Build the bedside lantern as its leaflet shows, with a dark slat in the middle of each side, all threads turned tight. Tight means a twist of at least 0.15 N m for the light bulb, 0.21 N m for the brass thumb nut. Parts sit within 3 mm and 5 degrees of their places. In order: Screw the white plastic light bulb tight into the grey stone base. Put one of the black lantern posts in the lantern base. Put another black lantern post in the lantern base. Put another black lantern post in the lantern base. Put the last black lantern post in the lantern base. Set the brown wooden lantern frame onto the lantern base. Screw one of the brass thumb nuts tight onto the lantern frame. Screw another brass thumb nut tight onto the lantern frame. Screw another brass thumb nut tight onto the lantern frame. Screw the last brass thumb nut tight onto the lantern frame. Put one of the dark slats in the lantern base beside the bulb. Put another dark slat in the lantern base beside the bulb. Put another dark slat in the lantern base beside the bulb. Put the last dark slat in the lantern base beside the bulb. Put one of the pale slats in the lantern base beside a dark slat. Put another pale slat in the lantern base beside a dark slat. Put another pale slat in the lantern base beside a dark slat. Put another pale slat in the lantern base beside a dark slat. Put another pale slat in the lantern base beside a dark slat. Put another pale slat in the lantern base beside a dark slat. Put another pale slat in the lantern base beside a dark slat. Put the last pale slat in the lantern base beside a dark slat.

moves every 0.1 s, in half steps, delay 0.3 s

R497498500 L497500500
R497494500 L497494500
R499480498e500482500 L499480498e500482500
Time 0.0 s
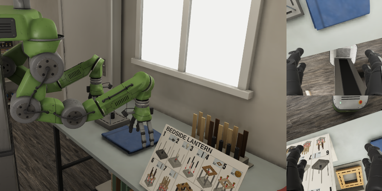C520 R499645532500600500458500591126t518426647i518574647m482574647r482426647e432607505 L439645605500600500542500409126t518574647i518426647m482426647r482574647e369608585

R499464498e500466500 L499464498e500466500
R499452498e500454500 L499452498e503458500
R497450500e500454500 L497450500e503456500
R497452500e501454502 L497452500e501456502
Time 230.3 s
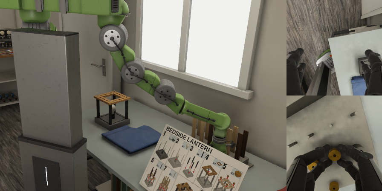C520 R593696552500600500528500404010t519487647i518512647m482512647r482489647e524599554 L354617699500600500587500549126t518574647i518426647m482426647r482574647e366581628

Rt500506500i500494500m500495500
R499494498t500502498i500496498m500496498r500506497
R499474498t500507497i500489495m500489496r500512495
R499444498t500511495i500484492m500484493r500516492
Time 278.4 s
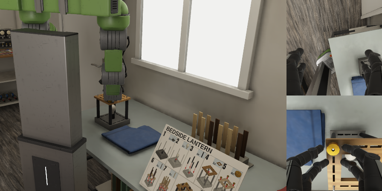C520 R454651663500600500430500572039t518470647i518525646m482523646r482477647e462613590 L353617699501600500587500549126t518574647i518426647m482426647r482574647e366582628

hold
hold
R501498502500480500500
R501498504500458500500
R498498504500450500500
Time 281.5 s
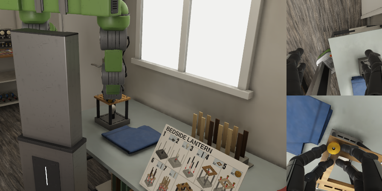C520 R453651664500600500409500541028t519478647i518522646m482509647r482492647e462612591 L353617699501600500587500549126t518574647i518426647m482426647r482574647e366582628

Rt500527488i500465482m500466477r500534476
Rt500528487i500463480m500464474r500536474
hold
hold
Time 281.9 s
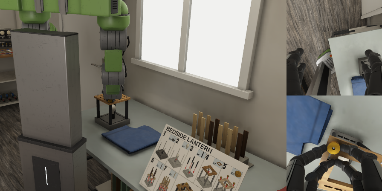C520 R453651664500600500409500541023t519480646i518519646m482506646r482495646e462612591 L353617699501600500587500549126t518574647i518426647m482426647r482574647e366582628

Ri500463480
hold
R500496500
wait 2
R506496498500528500500
R509498495500554500500
R509498495500562500500
R508498493501560502500
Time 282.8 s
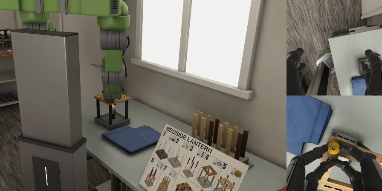C520 R453651664500600500410500543021t518481646i518518646m482505646r482496646e462612591 L353617699501600500587500549126t518574647i518426647m482426647r482574647e366582628

R505498493501538502500
R502498496500514500500
hold
R500498497500502500500
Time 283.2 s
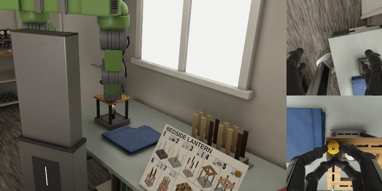C520 R455651664500600500432500574020t518481646i518516645m482505646r482496646e463613591 L353617699501600500587500549126t518574647i518426647m482426647r482574647e366582628

R502498496500506500500
R503498495500528500500
R505498490500552500500
R507498489501562502500
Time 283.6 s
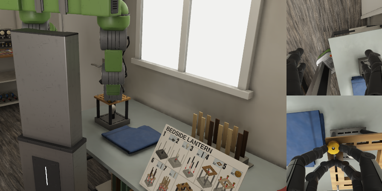C520 R455651663500600500437500577020t518481646i518516645m482505646r482496646e463613591 L353617699501600500587500549126t518574647i518426647m482426647r482574647e366582628

R505498490501560502500
R502498493500538500500t502527486i499465480
R502498496i499465480
R500498497500504500500i499465480
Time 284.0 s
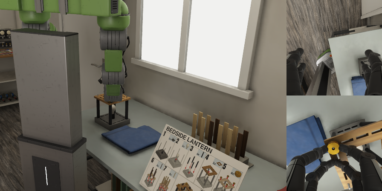C520 R455651662500600500463500593020t517481646i518517645m482505646r482496646e463615590 L353617699501600500587500549126t518574647i518426647m482426647r482574647e366582628

Ri499465480
Ri498465480
Ri498465480
R502498499500504500500i498465480
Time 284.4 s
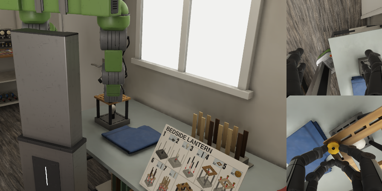C520 R456651661500600500479500598020t518481646i518516645m482505646r482496646e463615589 L353617699501600500587500549126t518574647i518426647m482426647r482574647e366582628

R503498497500516500500i498465480
R503498495500530500500i498466480
R505498493500536500500i498465480
R503498495500536500500i498466480
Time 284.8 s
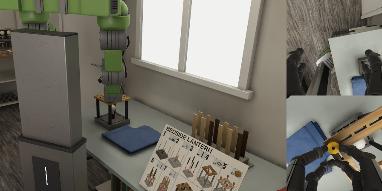C520 R455651661500600500482500598020t518481646i518516645m482505646r482496646e463615589 L353617699501600500587500549126t518574647i518426647m482426647r482574647e366582628

R505498496500524500500i498466480
Ri498466480
Ri498466481
Ri498466481
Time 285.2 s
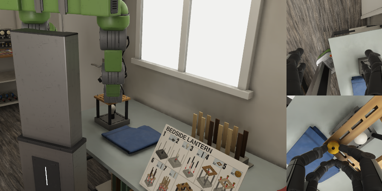C520 R455651660500600500503500600020t518481646i518516645m482505646r482496646e463616588 L353617699501600500587500549126t518574647i518426647m482426647r482574647e366582628

Ri498466481
Ri498466481
Ri498466481
Rt500528486i498466481
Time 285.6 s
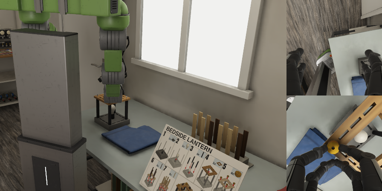C520 R455651660500600499507501600020t518481646i518516645m482505646r482496646e463616588 L353617699501600500587500549126t518574647i518426647m482426647r482574647e366582628

Ri498466481
Ri498466481
Ri498466481
Ri498466481
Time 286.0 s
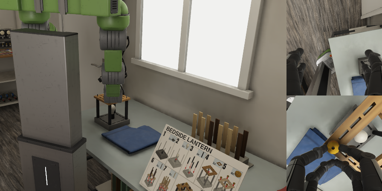C520 R455651660500600499507501600020t518481646i518516645m482505646r482496646e463616588 L353617699501600500587500549126t518574647i518426647m482426647r482574647e366582628

Ri498466481
Ri498466481
Ri498466481
Ri498466481
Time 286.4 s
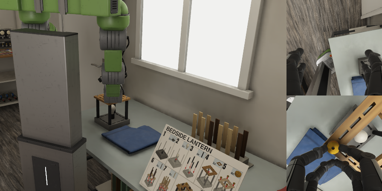C520 R455651660500600499507501600020t518481646i518516645m482505646r482496646e463616588 L353617699501600500587500549126t518574647i518426647m482426647r482574647e366582628

Ri498466481
Ri498466481
Ri498466481
Ri498466481
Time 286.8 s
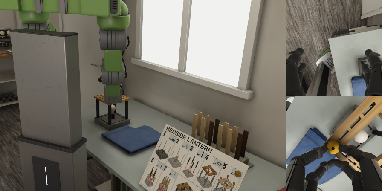C520 R455651660500600499507501600020t518481646i518516645m482505646r482496646e463616588 L353617699501600500587500549126t518574647i518426647m482426647r482574647e366582628

Ri498466481
Ri498467481
Ri498467481
Ri498467481
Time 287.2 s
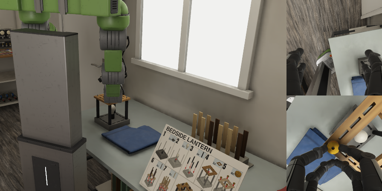C520 R455651660500600499507501600020t518481646i518516645m482505646r482496646e463616588 L353617699501600500587500549126t518574647i518426647m482426647r482574647e366582628

Ri498467481
Ri497467481
Ri497467481
Ri497467481
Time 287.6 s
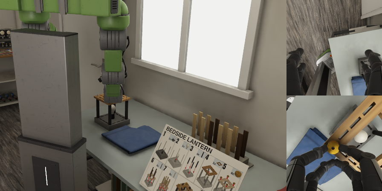C520 R455651660500600499507501600020t518481646i518516645m482505646r482496646e463616588 L353617699501600500587500549126t518574647i518426647m482426647r482574647e366582628

Rt501528486i497467481
Ri497467482
Ri497467482
Ri497467482
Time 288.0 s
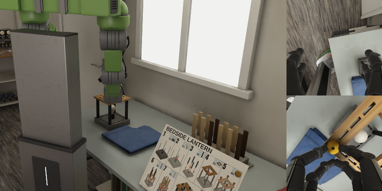C520 R455651660500600499507501600020t518481646i518516645m482505646r482496646e463616588 L353617699501600500587500549126t518574647i518426647m482426647r482574647e366582628

Ri497467481
Ri497467482
Ri497467482
Ri497467482
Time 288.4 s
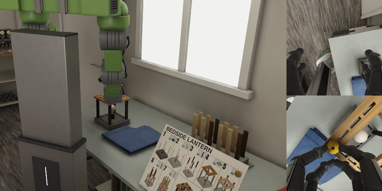C520 R455651660500600499507501600020t519481646i518516645m482505646r482496646e463616588 L353617699501600500587500549126t518574647i518426647m482426647r482574647e366582628

Ri497467482
Ri497467482
Ri497467482
Ri497467482
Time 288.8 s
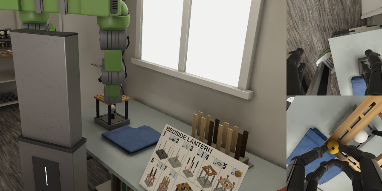C520 R455651660500600499507501600020t519481646i518516645m482505646r482496646e463616588 L353617699501600500587500549126t518574647i518426647m482426647r482574647e366582628

Ri497467482
Ri497467482
Ri497467482
Ri497467482
Ri497467482
Ri497467482
Ri497467482
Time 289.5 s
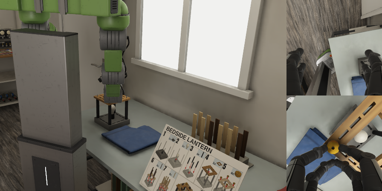C520 R455651660500600499507501600020t519481646i518516645m482505646r482496646e463616588 L353617699501600500587500549126t518574647i518426647m482426647r482574647e366582628

Ri498467482
Ri498467482
Ri498467482
Ri498467482
Ri498467482
Ri498467482
Ri498467482
Ri498467482
Ri498467482
Ri498467482
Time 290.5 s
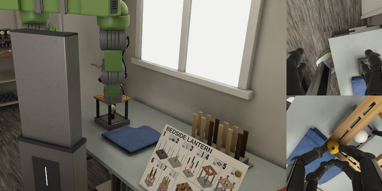C520 R455651660500600499507501600020t519480646i518516645m482505646r482496646e463616588 L353617699501600500587500549126t518574647i518426647m482426647r482574647e366582628

Ri498467482
Ri498467482
Ri498467482
Ri498467482
Rt500526488i498470485m500468478r500533478
R501496502t500512496i499486495m500484492r500516492
R500496500t500499500i500500501m500499500r500500501
R500498500i500501500m500501500r500499500
Rt500499499i500502499m500501499r500499499
